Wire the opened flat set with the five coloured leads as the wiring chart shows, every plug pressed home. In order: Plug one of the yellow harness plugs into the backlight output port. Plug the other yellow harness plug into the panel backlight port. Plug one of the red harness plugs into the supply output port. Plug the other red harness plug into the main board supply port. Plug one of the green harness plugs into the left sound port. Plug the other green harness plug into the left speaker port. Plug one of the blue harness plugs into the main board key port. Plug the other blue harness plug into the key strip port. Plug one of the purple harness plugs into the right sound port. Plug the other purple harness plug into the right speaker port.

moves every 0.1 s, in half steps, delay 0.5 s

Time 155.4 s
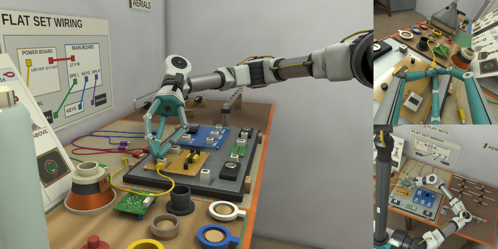C516 R484563406489552415402510519000t500495698i507504700m495503700e564531520

Rm500497503
Rm500497503
Rm501497501
Rm501497499
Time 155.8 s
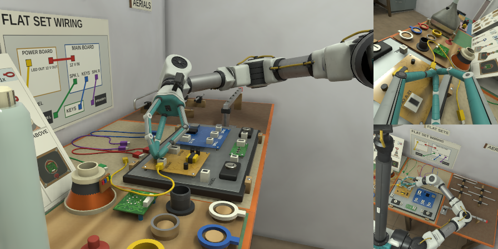C516 R484563406489552415402510519000t500496698i507504700m494504698e564531520

Rm500497496
Rm496499497
Rm495500497
R500498498502500500500m495500498
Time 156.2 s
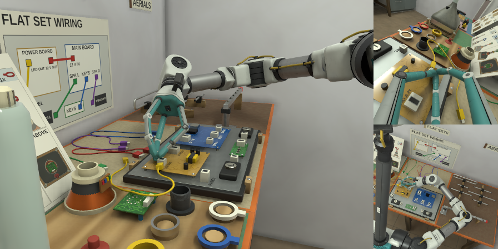C516 R484563406489552415402510519000t500495698i507504700m494503702e564531520

R501488496508500500500
R500476494519498499500m496499502
R500468485533498498500m499498503
R499466479546496497500m503499503e444388469
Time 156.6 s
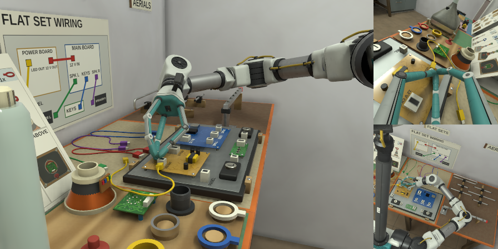C516 R484563406489552415402510519000t500495698i507504700m494503699e564531520

R498470475554496498500m504500500
R499476473561496497500
R499480473563496496500
R499482473563496496500
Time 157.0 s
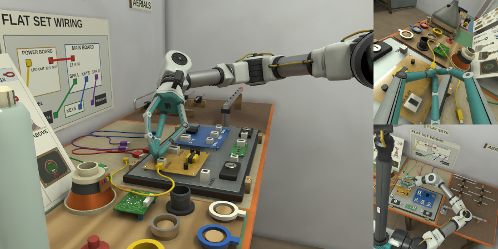C516 R484562406490556418402510519002t500496698i507504700m490503699e563529520

R497484472563496496500
R497486470563496496500
R497488470561494495500
R498490468561494495500e446410364
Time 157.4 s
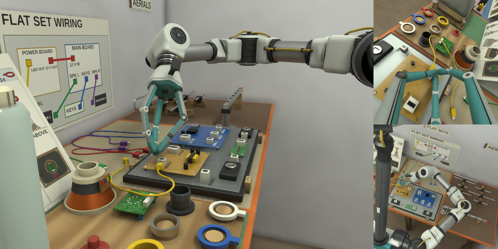C516 R484559404493577437402506518001t500496698i507504700m492504700e553511514

R498492468561494495500
R498492467561494495500
R497494464561494495500
R497496462559496495500
